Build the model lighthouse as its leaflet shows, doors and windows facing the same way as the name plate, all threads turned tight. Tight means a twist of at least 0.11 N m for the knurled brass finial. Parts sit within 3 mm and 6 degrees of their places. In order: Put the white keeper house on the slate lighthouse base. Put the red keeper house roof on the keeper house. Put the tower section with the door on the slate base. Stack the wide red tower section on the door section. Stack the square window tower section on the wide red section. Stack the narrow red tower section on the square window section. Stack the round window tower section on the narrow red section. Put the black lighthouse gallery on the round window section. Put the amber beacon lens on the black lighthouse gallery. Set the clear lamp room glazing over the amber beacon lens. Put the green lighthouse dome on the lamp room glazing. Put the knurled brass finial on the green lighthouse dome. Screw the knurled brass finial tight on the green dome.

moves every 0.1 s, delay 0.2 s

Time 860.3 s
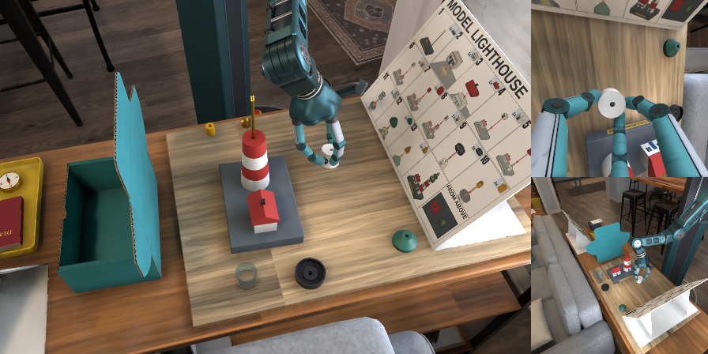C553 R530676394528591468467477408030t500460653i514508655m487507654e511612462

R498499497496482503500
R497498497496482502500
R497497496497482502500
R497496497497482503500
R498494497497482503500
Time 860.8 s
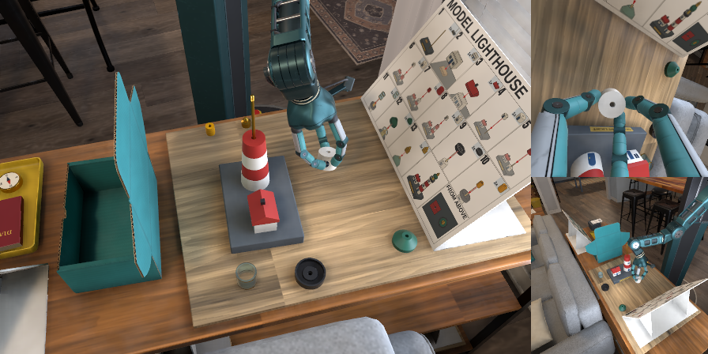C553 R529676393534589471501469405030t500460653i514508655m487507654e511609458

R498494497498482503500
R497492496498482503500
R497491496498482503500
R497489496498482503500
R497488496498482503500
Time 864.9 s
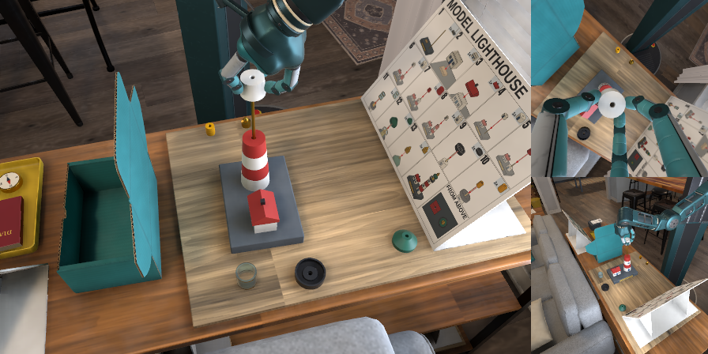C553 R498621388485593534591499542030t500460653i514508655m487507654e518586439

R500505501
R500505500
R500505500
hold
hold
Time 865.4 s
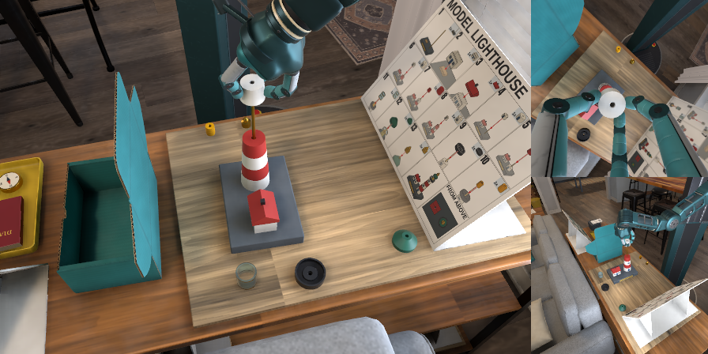C553 R498624388485593534591499542030t500461653i514508655m487507654e518587439

hold
R500508500
R500517500
R500525500
R500529500
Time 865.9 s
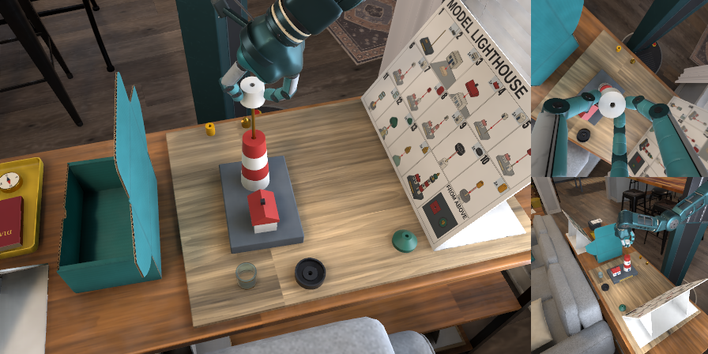C553 R498625388485593534591499542030t500461653i514508655m487507654e518587440

R501531500
R501531500
R501526500
R500521500
R500515500
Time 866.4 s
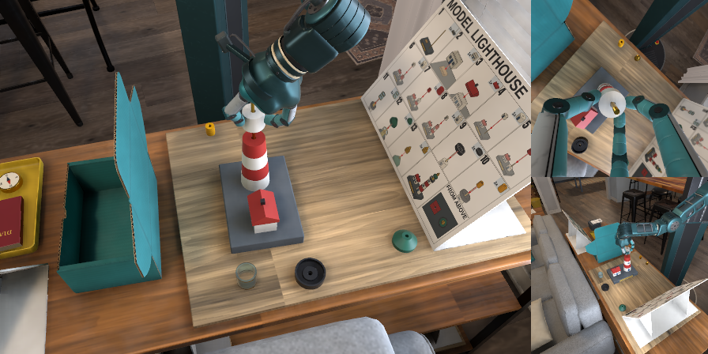C553 R498641388485593535591499542030t500461653i514508655m487507654e518590441

R500510500
hold
hold
R500500500
hold
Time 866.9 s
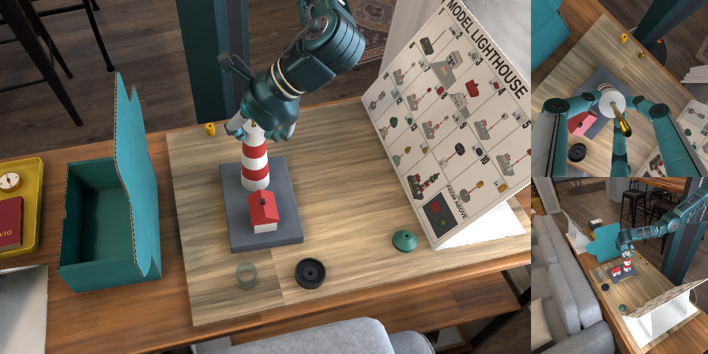C553 R498649388485593534591499542030t500461653i514508655m487507654e518590441

Rt500493500i503501500m497501500
Rt500490501
Rt500490501
R500500500t500490501i503501500m497502500
Rt500494499
Ri503501500m498501500
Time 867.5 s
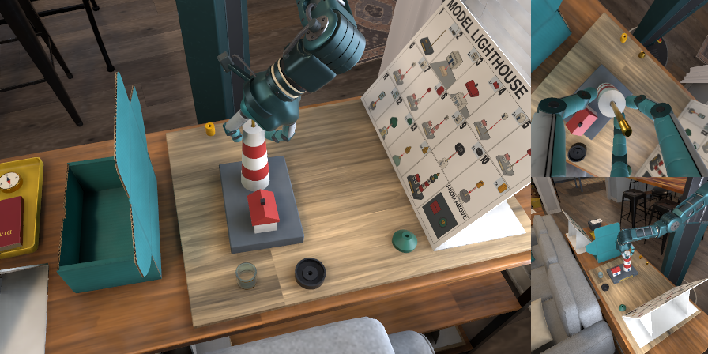C553 R498649388485593534591499542039t500452654i516509655m485509654e518590441

Rt500498498m499501499
Rt500499499i501501499
Rt500500499i500500499
hold
Ri499499499
hold
Ri499499499
R500498500
R501489501
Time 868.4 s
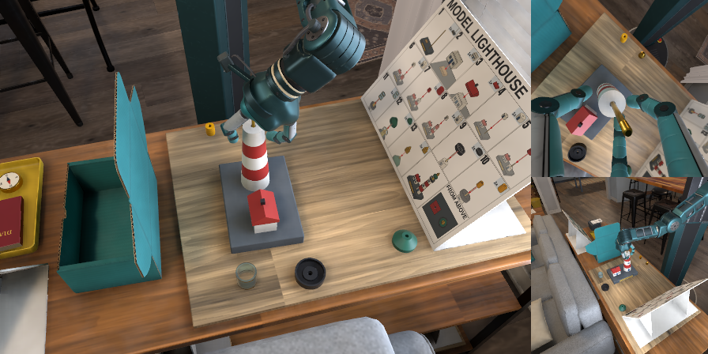C553 R498649388485593534591499542046t500446652i518510653m483510653e518590441

R503478501
R507471498500497500500
R512469496500493502500
R519475494502489504500
R526482495504486506500
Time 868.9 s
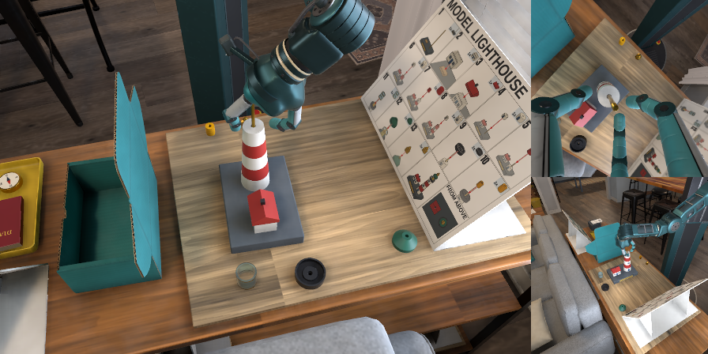C553 R500639388484593533589499545046t500446652i517510653m483510653e519590442

R530488500506485507500
R532492507508486507500
R532493512510487508500
R531494515510488508500
R531496518510489508500
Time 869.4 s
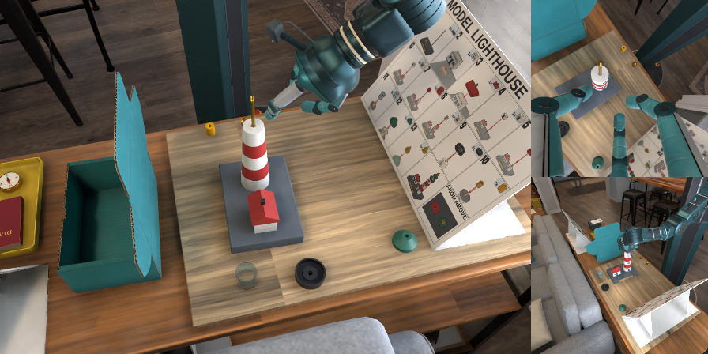C553 R514631388464586536575503566046t500446652i517510653m483510653e530588442

R531497520511489509500
R530496520510489509500
R528497519510490508500
R524498517509492506500
R519497515507493505500
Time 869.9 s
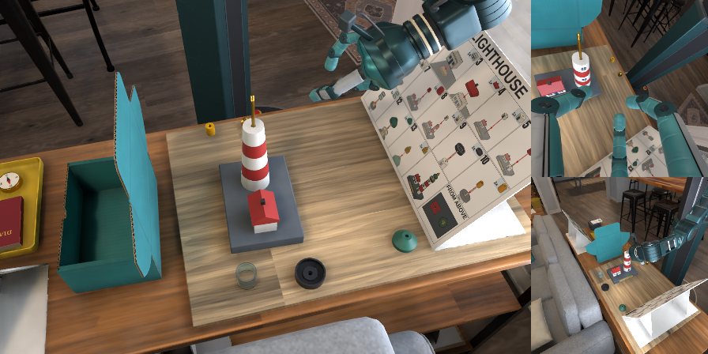C553 R530628398443571541558501581046t500446652i517510653m483510653e543589448

R515498512505494504500
R512499509504496504500
R507499506503498502500
hold
hold
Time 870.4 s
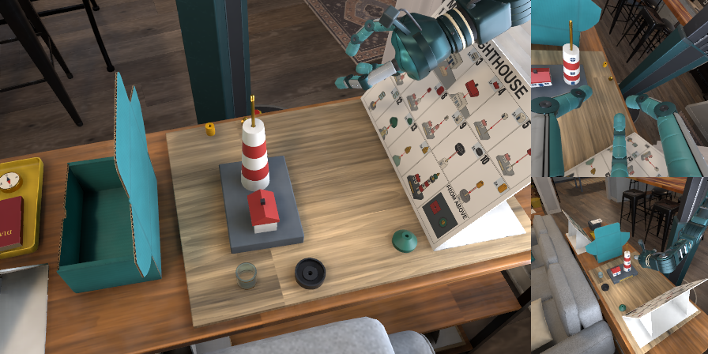C553 R539627405432561541549496587046t500446652i517510653m483510653e551589452

hold
R497497491498500497500
R495494481497500493500
R493491473495500489500
R492489469494499487500
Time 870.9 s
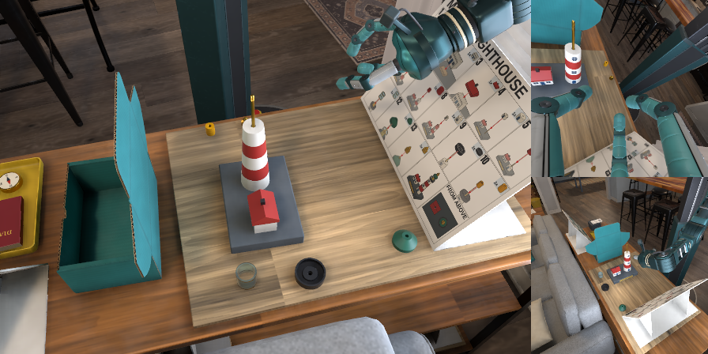C553 R539626404433562541549496587046t500446652i517510653m483510653e551589452

R490487465493499486500
R489485463493499484500
R489485464492499484500
R489485465491499484500
R489485465491499484500
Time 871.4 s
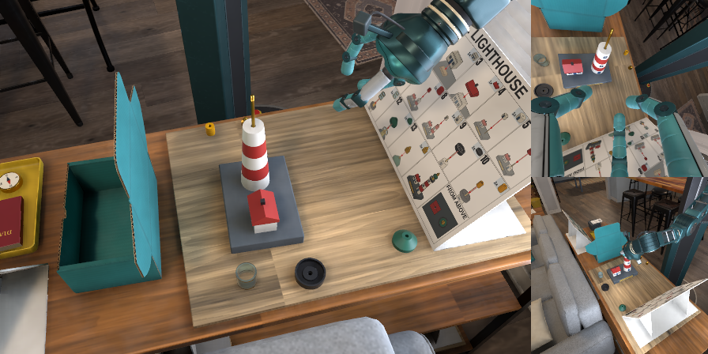C553 R534620384453582532546493588046t500446652i517510653m483510653e545580443

R488484466491499484500
R488484468491498485500
R488485469491498485500
R489485470491499485500
R489484471491499485500
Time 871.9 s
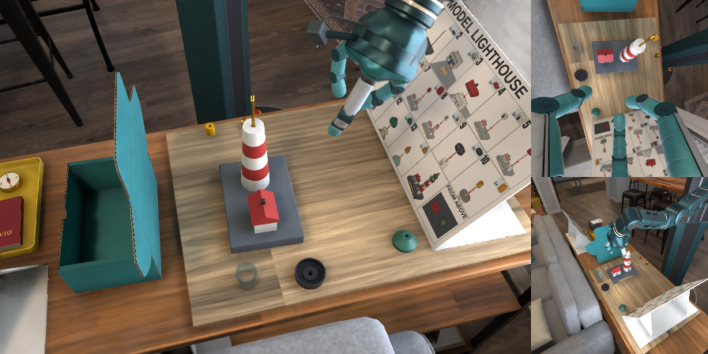C553 R530613367476595518543494590046t500446652i517510653m483510653e534571435

R489484473491499485500
R489486476491499486500
R491488481492499488500
R492489484493499490500
R494491487494500492500
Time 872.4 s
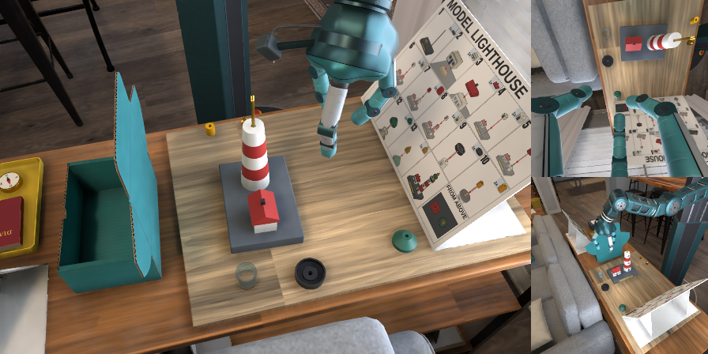C553 R524605352503600502539497592046t500446652i517510653m483510653e522562430

R496493491496500494500
R498496495498500497500
R499499498
hold
hold
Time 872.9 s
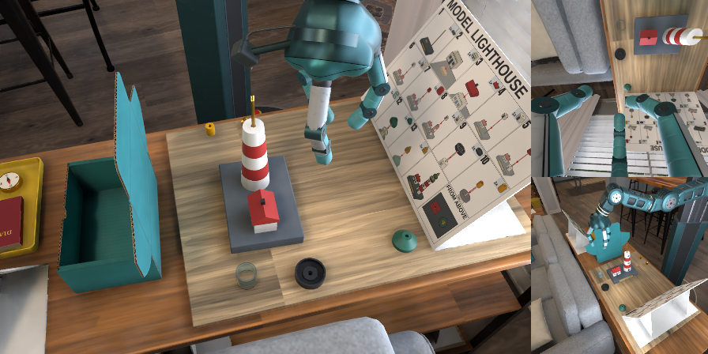C553 R522600345516599494538500592046t500446652i517510653m483510653e516559429

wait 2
R500501501
R500503500e499505501
R500507500e500508501
R500511500e499512501
R500515500e499516501
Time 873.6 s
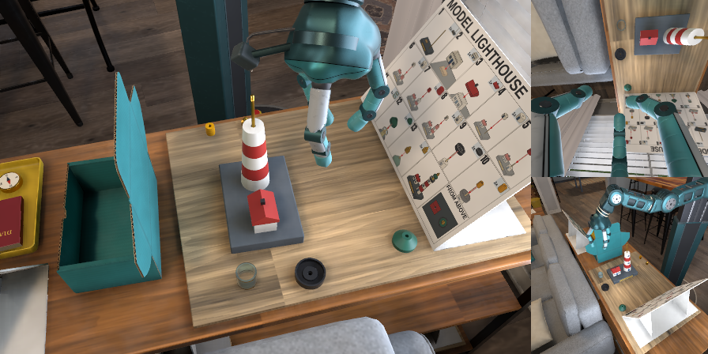C553 R522601345516599494538500592046t500446652i517510653m483510653e516560429

R500519500e500520500
R500522500e500523500
R500525500e500525501
R501528500e500527501
R501527500e500526501
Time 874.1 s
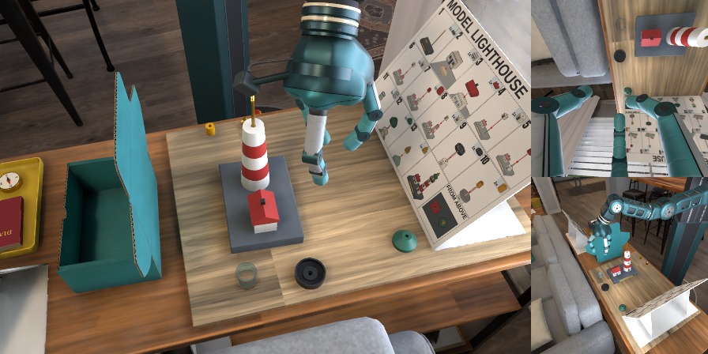C553 R522612345516599494538500592046t500446652i517510653m483510653e516570429

R500525500e500525501
R500522500e500524500
R500521500e500523500
R500523500e500523500
R500523500e500524500
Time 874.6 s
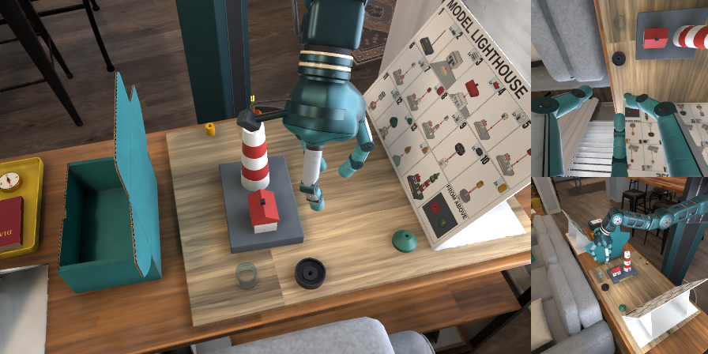C553 R522625345516599494538500592046t500446652i517510653m483510653e516583429

R500523500e500524500
R500522500e500524500
R500521500e500523500
R500521500e500523500
R500522500e500523500
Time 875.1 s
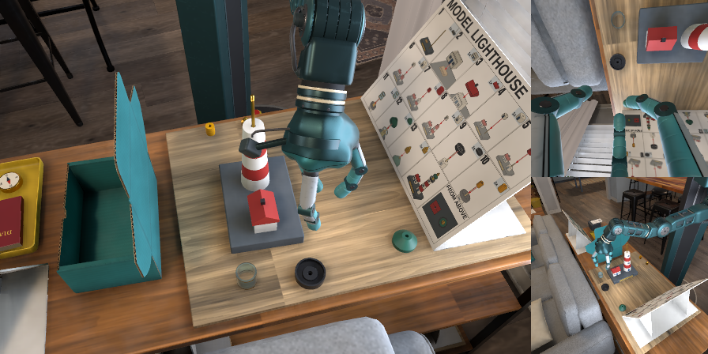C553 R522639345516599494538500592046t500446652i517510653m483510653e516596429

R500523500e500524500
R500522500e500524500
R500523500e500524500
R500523500e500524500
R500523500e500524500
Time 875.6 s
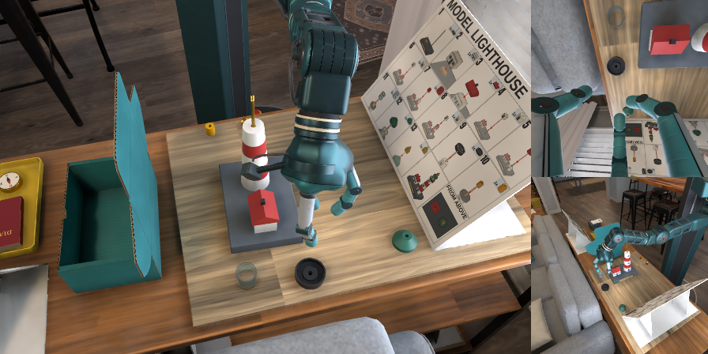C553 R522650345516599494538500592046t500446652i517510653m483510653e516608429

R500522500e500523500
R500522500e500523500
R500522500e500524500
R500523500e500524500
R500523500e500524500
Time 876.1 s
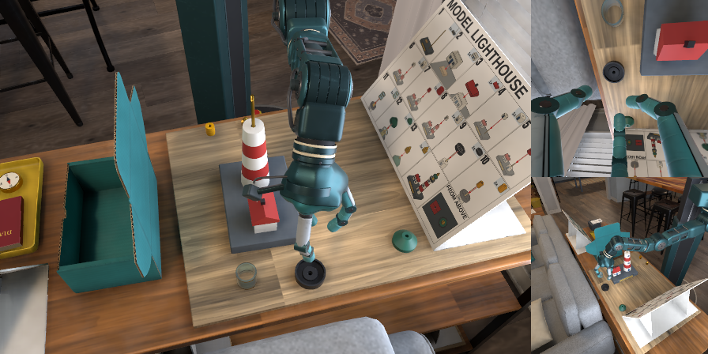C553 R522663345516599494538500592046t500446652i517510653m483510653e516620429

R500522500e500524500
R500520500e500523500
R500518500e500521500
R500514500e500516500
R500510501e500512501
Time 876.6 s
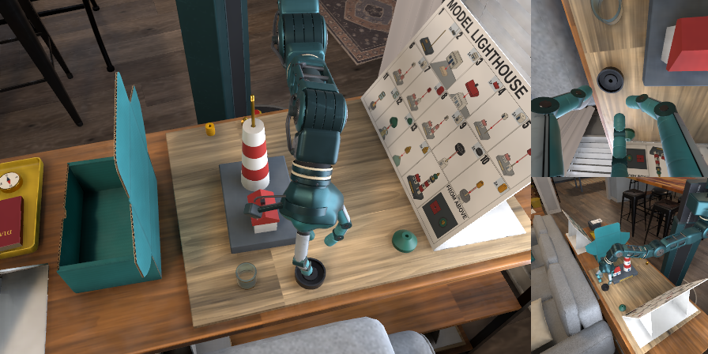C553 R522675345516599494538500592046t500446652i517510653m483510653e516633429

R500505500e500506501
Re500502500
R501501500e500501501
Re500500501
hold
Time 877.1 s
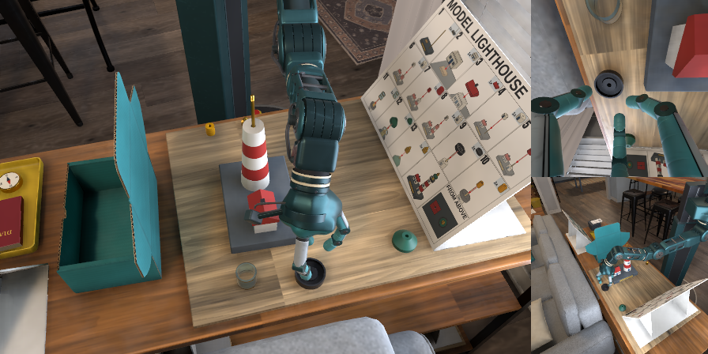C553 R522679345516599494538500592046t500446652i517510653m483510653e516638429

hold
Rt500486500i498499499m502499499
hold
Rt500487500i498499500m502499500
hold
hold
